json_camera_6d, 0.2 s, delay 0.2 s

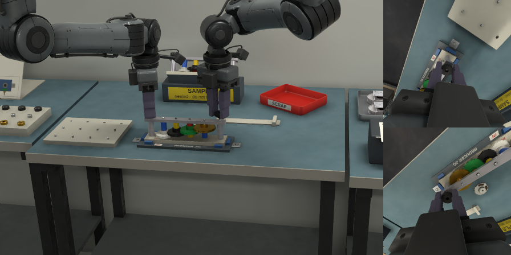R 69 -40 1614, 4 92 39, -80 -20 57, 23. L -109 -43 1657, 4 92 39, -12 -38 92, 25. Base. Camera 693, -4 -92 -39
{"right": {"position": [0.069, -0.040, 1.614], "rotation": [-0.605, 0.336, -0.722, -0.795, -0.204, 0.571], "gripper": 0.023}, "left": {"position": [-0.109, -0.043, 1.657], "rotation": [-0.992, 0.084, -0.090, -0.116, -0.383, 0.916], "gripper": 0.025}, "base": [0.000, 0.000, 0.000]}

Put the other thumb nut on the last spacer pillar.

{"right": {"position": [0.069, -0.033, 1.616], "rotation": [-0.604, 0.336, -0.723, -0.795, -0.205, 0.570], "gripper": 0.014}, "left": {"position": [-0.109, -0.042, 1.657], "rotation": [-0.992, 0.085, -0.090, -0.116, -0.387, 0.915], "gripper": 0.014}, "base": [0.000, 0.000, 0.000]}
